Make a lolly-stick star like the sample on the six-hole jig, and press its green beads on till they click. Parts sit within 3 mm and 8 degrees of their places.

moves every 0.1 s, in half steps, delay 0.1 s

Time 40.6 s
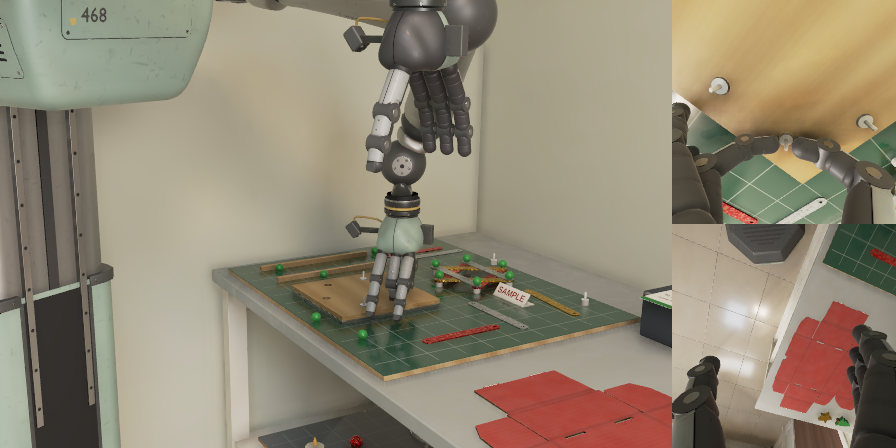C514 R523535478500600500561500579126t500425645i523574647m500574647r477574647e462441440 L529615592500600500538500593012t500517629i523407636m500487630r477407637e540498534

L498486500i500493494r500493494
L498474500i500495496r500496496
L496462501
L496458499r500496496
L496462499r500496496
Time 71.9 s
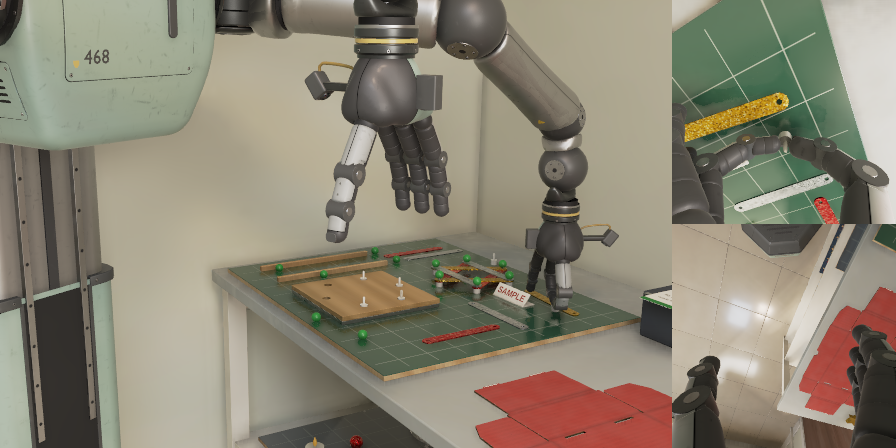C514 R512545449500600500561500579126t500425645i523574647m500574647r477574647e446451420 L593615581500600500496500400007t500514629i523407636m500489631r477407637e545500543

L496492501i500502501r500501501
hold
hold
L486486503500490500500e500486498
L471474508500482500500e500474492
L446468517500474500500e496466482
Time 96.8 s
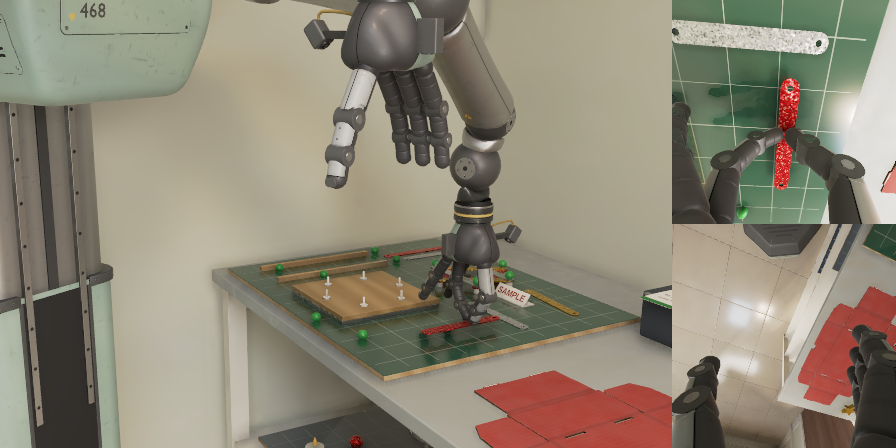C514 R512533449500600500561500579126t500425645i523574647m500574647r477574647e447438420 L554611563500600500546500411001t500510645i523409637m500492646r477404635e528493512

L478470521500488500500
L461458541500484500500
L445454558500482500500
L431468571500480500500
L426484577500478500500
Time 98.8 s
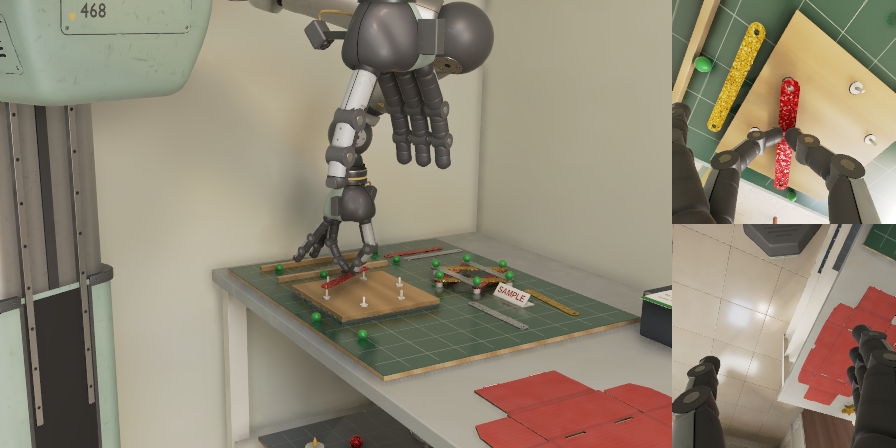C514 R512533449500600500561500579126t500425645i523574647m500574647r477574647e447438420 L508606611499600500584500446001t500510645i523409638m500492646r477404635e544506554

L496500503500498500500
L496506503
L498510500
L498514498
L498516498
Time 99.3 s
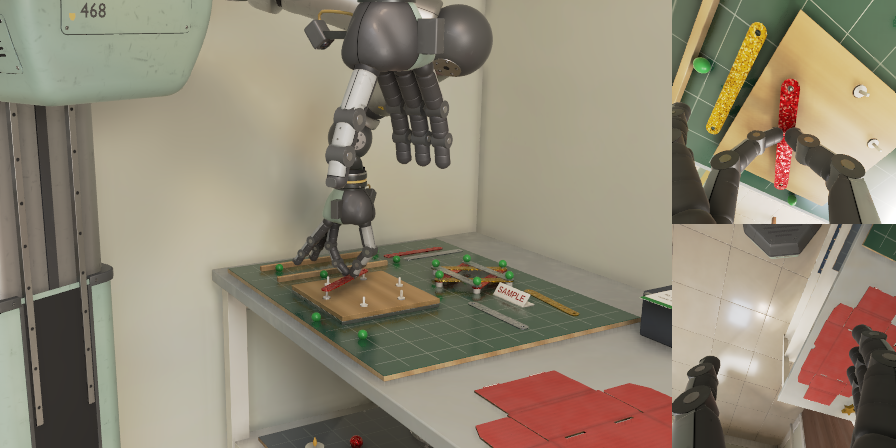C514 R512533449500600500561500579126t500425645i523574647m500574647r477574647e447438420 L508609611499600500585500447001t500510645i523409638m500492646r477404635e543508554

hold
hold
hold
L498500500t500497499i500499500m500504498
L498502500t500501500i500495497m500500499r500497498
Lt500504500i500491493m500496500r500495495
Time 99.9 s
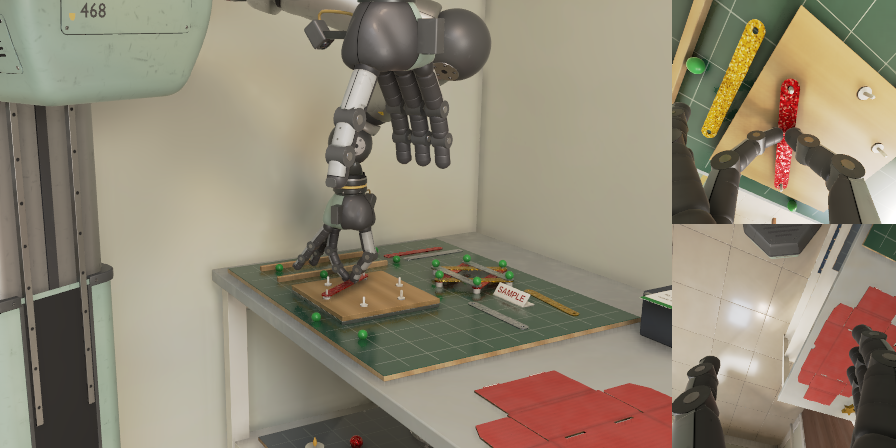C514 R512533449500600500561500579126t500425645i523574647m500574647r477574647e447438420 L508610611499600500585500447001t500510645i523408637m500492646r477404635e543508554

Lt500506500i500491492m500494500r500495495
Li500493494m500494501
hold
Lr500496496
L498494500
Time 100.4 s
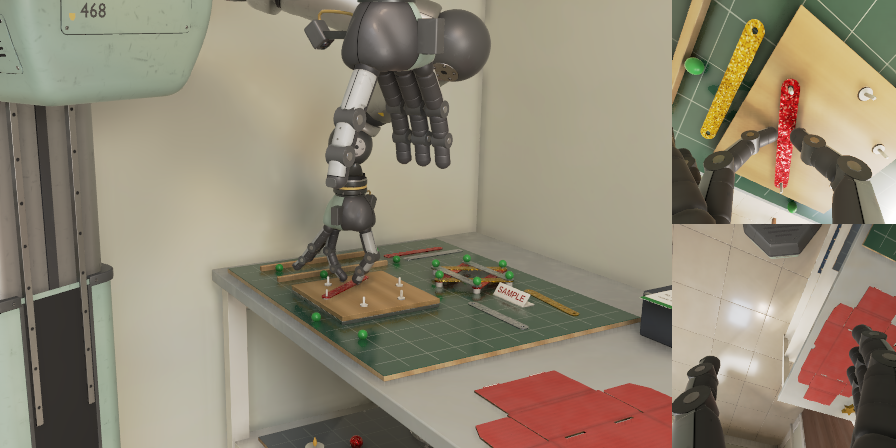C514 R512533449500600500561500579126t500425645i523574647m500574647r477574647e447438420 L508610611499600500585500447012t500516645i523397629m500486646r477402633e543509554

L502484512500504498500
L509474525500510498500
L522470548500514500500r500496496
L535470570500518500500e512480549
L542480583500518500500e515464572
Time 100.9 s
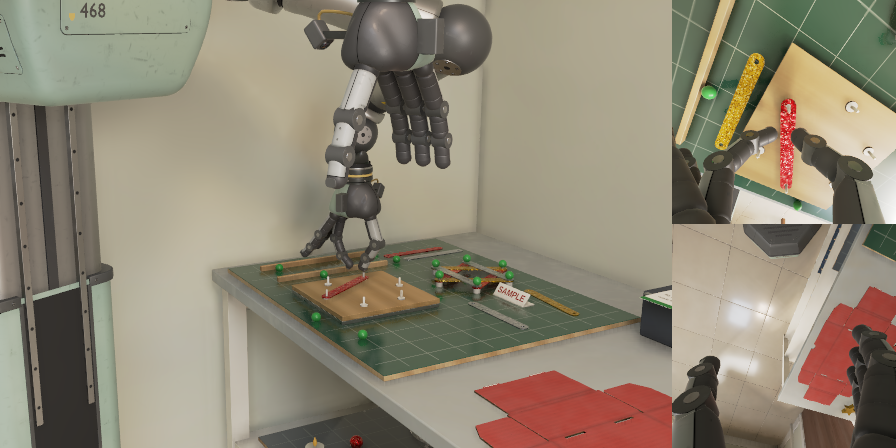C514 R512533449500600500561500579126t500425645i523574647m500574647r477574647e447438420 L512605619500600500580500440012t500516645i523397629m500486647r477403634e544507559

L545492591500518500500e510472578
L546498593502518500500e500492569
L546498593502518500500r500496497
L545498591500518500500
L545498591500518498500
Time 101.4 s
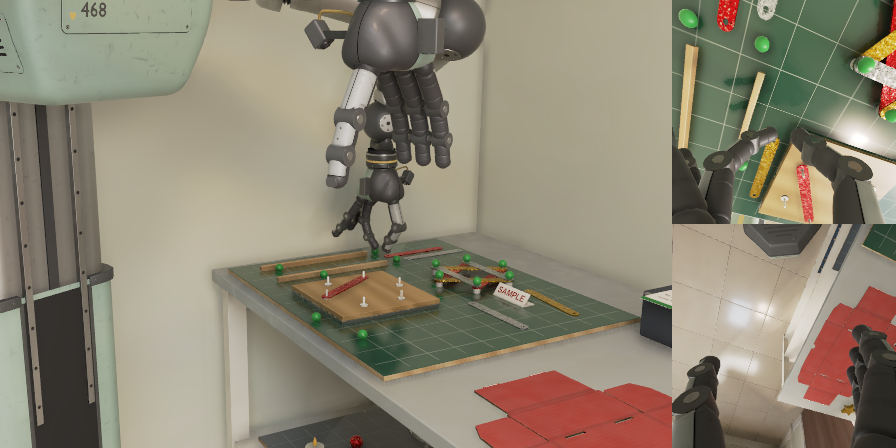C514 R512533449500600500561500579126t500425645i523574647m500574647r477574647e447438420 L527604646499600500568500426012t500516645i523397629m500486647r477402633e545503583

L546496593502516498500r500496496
L546498593502516498500
L545498591500518500500r500496497
L545500589500518500500
L538506574502518498500
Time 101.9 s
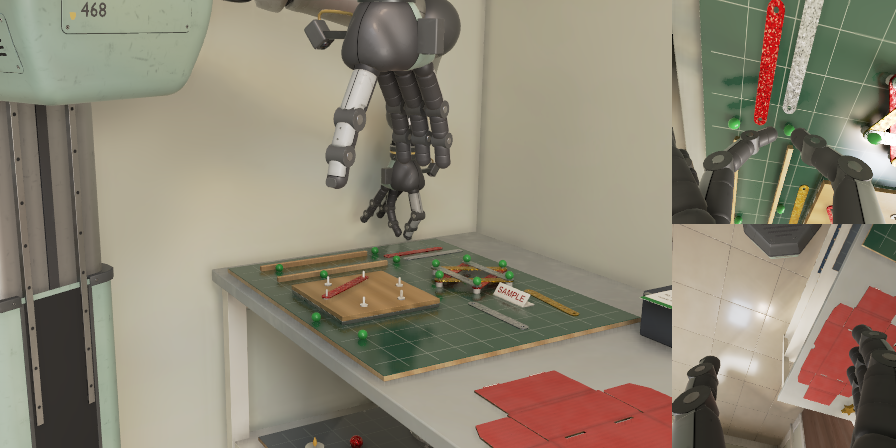C514 R512533449500600500561500579126t500425645i523574647m500574647r477574647e447438420 L538604669499600499556500417012t500516645i523397629m500486647r477400631e539503601

L528514557502516498500r500499499
L517516531502512498500
L507514513
L500510502
L498502498500500500500
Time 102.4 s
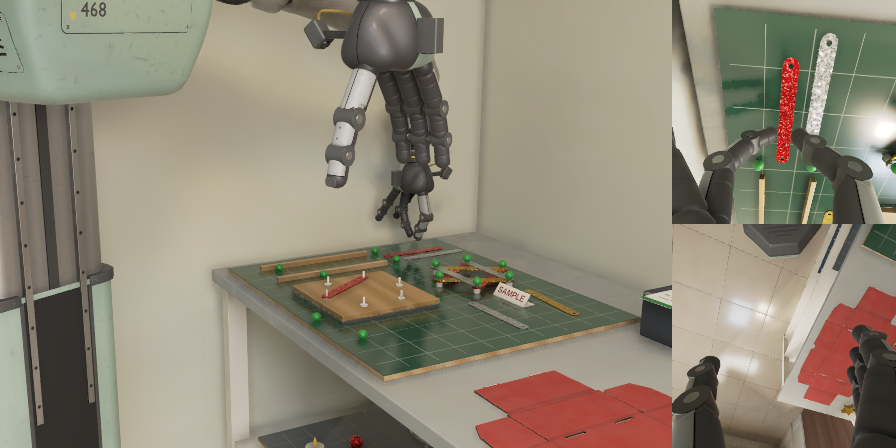C514 R512533449500600500561500579126t500425645i523574647m500574647r477574647e447438420 L544608679500600500547500412012t500516645i523397629m500486647r477398629e531504615

L498498498
hold
L498500498
L498508498e492516502
L498520498e486526503
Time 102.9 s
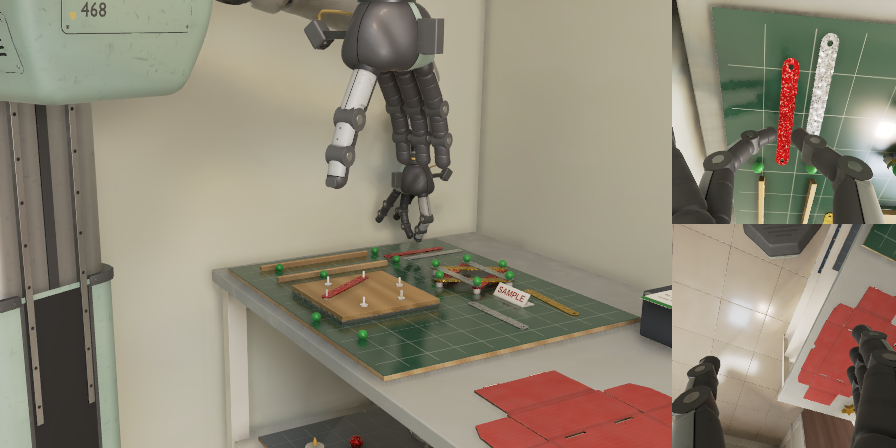C514 R512533449500600500561500579126t500425645i523574647m500574647r477574647e447438420 L544609680500600500547500412012t500516645i523397629m500486647r477398629e530504616

L496526499e484528503
L498526500t500499500m500502500e483528506
L496518499t500495500m500505500e487522505
L496508499e490516502
L498502498m500505500
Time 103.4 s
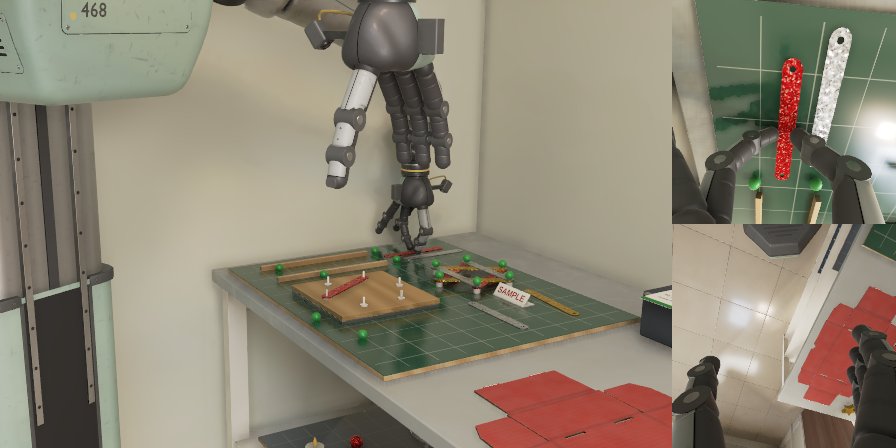C514 R512533449500600500561500579126t500425645i523574647m500574647r477574647e447438420 L544615680499600500547500412008t500514645i523397629m500488647r477398629e527511616

Lt500495500m500505500
Lt500495500m500505500
Lt500495500m500505500
Lm500502499
Lt500497498i500502502m500506497r500502502
Li500505504r500505504
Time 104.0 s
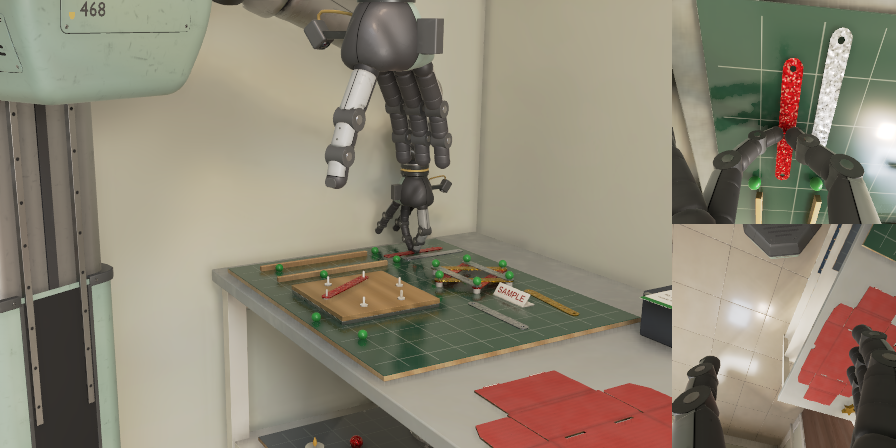C514 R512533449500600500561500579126t500425645i523574647m500574647r477574647e447438420 L544615680500600500547500412001t500510646i523397629m500492647r477398629e526512617

Li500506505r500506505
L498496498i500506505
L498488498i500506504r500505504
L498480498i500506504r500505503
L498476498
